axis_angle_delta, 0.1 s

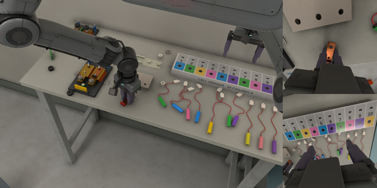R 367 -154 185, 0 0 -100, 0 -100 0, 94. L 161 207 13, 1 0 -100, -37 -93 0, 20. Base. Camera -435 -39 819, 61 20 -77, 33 -94 2

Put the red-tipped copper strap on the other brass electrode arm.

right position: 0.0 0.0 0.0
left position: 0.0 0.2 1.5; rotation: 0.00 0.00 1.00 0.2; gripper: 1.6
base: 0.0 0.0 0.0
